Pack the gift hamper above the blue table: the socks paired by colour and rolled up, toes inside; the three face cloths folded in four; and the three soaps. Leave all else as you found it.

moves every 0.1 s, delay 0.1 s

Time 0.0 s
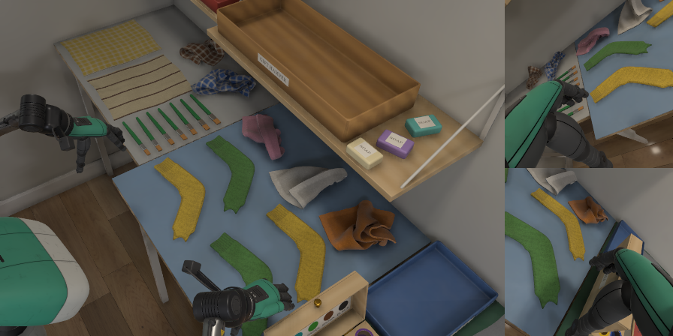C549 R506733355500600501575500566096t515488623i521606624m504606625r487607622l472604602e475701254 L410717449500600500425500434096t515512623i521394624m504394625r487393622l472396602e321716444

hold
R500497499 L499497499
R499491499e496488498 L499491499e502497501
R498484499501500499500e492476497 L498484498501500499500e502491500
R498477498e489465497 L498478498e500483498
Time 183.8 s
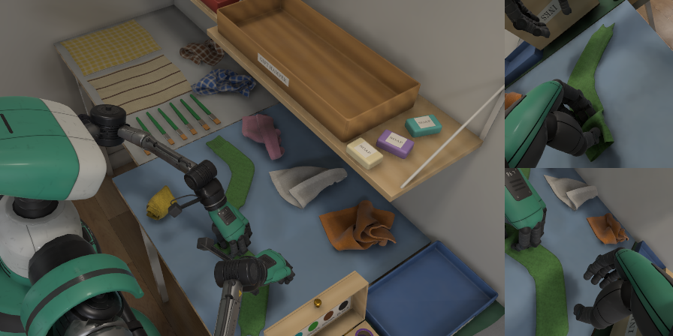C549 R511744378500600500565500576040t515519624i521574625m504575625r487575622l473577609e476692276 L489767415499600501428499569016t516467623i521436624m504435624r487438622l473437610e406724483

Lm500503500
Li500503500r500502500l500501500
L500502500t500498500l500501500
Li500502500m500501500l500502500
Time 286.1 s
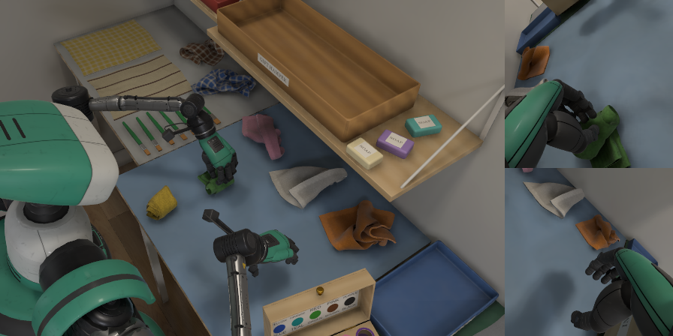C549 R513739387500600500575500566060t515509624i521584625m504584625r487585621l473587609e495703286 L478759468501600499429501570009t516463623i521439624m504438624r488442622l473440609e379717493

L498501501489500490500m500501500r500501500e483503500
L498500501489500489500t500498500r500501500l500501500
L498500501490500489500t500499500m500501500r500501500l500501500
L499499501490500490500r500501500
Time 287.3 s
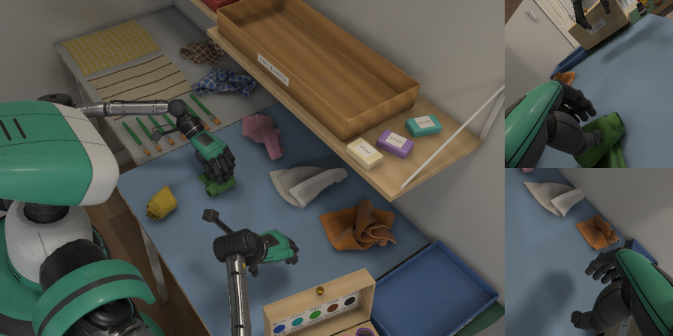C549 R513739387500600500575500566060t515509624i521584625m504584625r487585621l473587609e495704286 L479759467521595478433530568023t515472624i521434625m504434625r488434622l473432609e373720492

L504501496511500511500t500505500i500496500m500496500r500496500l500495500
L504501496511500510500t500503500i500498500m500498500r500498500l500498500
L504501496509500508500t500505500i500495500m500495500r500495500l500495500
L503501497508501507500t500502500i500498500m500498500r500498500l500498500
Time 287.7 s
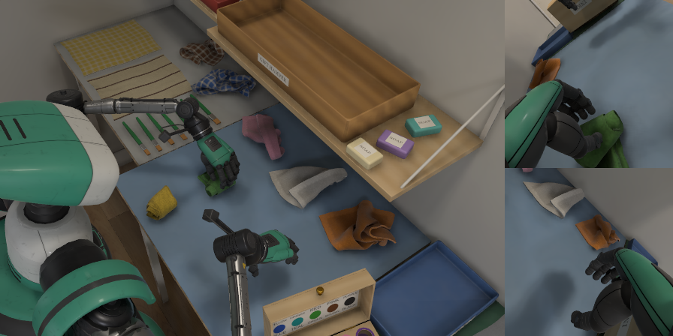C549 R513739387500600500575500566060t515509624i521584625m504584625r487585621l473587609e495704286 L480760466507599492430511571030t515476624i521431625m504430626r488430622l472428610e379718493

L503502497509501508500t500505500i500496500m500496500r500496500l500496500
L503503497510500509500t500502500i500498500m500498500r500498500l500498500e520492499
L503504496511500510500t500505500i500496500m500496500r500496500l500496500
L503504496511501511500t500502500i500498500m500498500r500498500l500498500
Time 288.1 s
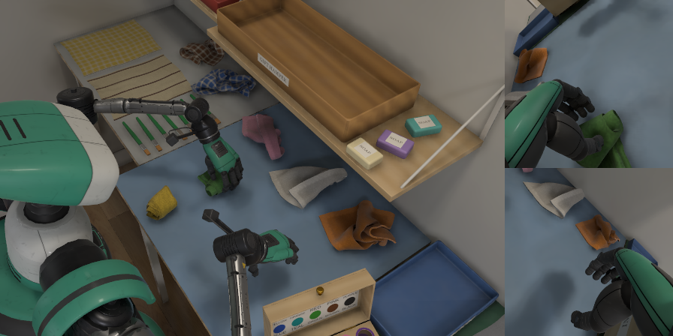C549 R513739387500600500575500566060t515509624i521584625m504584625r487585621l473587609e495703286 L481761465495600505430493571039t515480624i521426626m504426626r488426622l472424610e386716493

L502504497512500511500t500505500i500496500m500496500r500496500l500496500
L502504498512500511500t500502500i500498500m500498500r500498500l500498500
L502504498512500511500t500503500i500497500m500497500r500497500l500497500
L502505498511500510500
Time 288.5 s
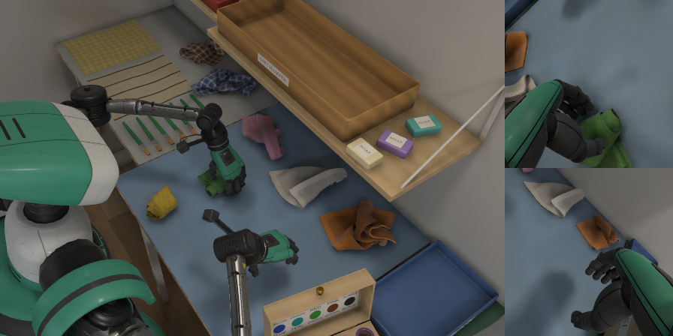C549 R513739387500600500575500566060t515509624i521584625m504584625r487585621l473587609e495703286 L481763465477594523434467568047t515484624i521423626m504422626r488422622l472420610e399713490

L501503499507500506500
hold
hold
hold
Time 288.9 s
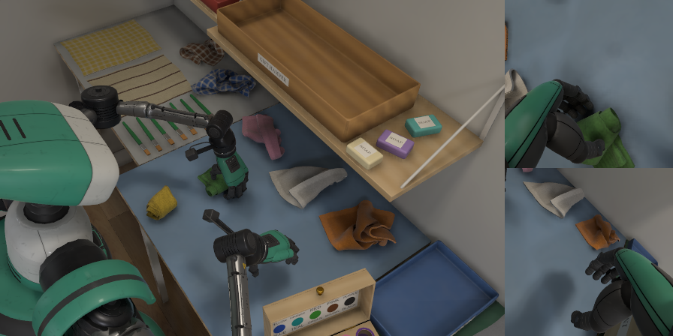C549 R513739387500600500575500566060t515509624i521584625m504584625r487585621l473587609e495703286 L482764465469590531437457564049t515485624i521421626m504421626r487421622l472418610e403713489

hold
L499500500501501502500t500498500i500501500m500501500r500505500l500503500
L498500501503501503500t500493500i500503500m500502500r500506500l500506500
L498500502505501504500t500497500m500503500r500502500l500500499
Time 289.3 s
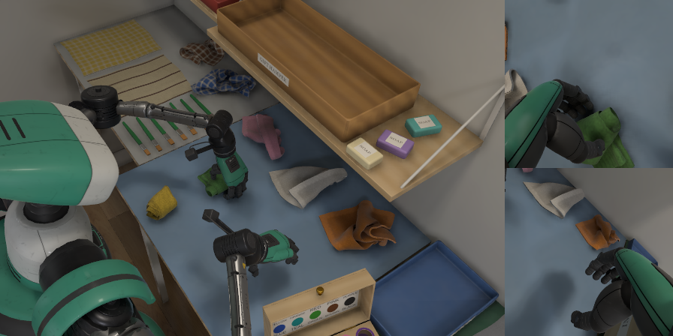C549 R513739387500600500575500566060t515509624i521584625m504584625r487585621l473587609e495703286 L481764465468589532438455564048t515484624i521421626m504421626r488423622l472420610e404712489

L498500502505500504500t500496500i500505500m500506500r500504500l500503500
L498501502505500505500t500497500i500506500l500504500
L498501501506500506500t500499500i500501500m500501500r500505500l500507500
L498501501507500506500t500494499i500503499m500501499r500504500l500506500
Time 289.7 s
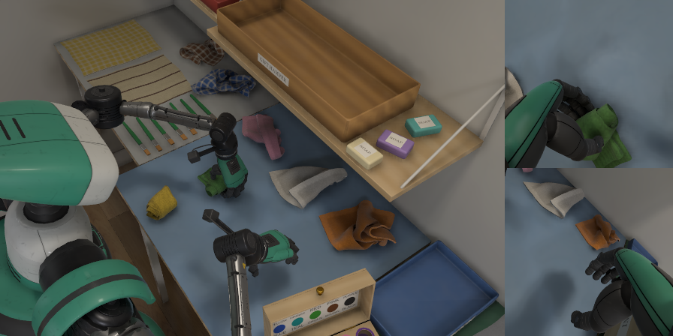C549 R513739387500600500575500566060t515509624i521584625m504584625r487585621l473587609e495703286 L480764466462584538442446561037t515479624i521428626m504427626r488428622l472425609e407711487

L498501502508500507500t500492499i500504499m500502499r500504500l500504500
L498501503509500508500
L498502502509500509500m500501500r500502500l500502500e517493492
L499502501507500506500t500497500i500502500m500501501r500502500l500502500
